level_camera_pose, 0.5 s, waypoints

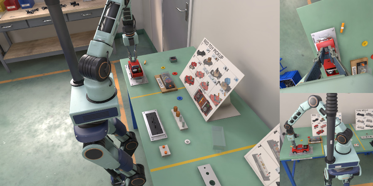R -113 745 1298, 1 100 0, 98 -1 21, 17. Base. Camera 835, -6 63 77, 100 9 0
R472686575501600500598499521017 B500500500

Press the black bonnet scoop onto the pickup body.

R472687575501600500598499521000
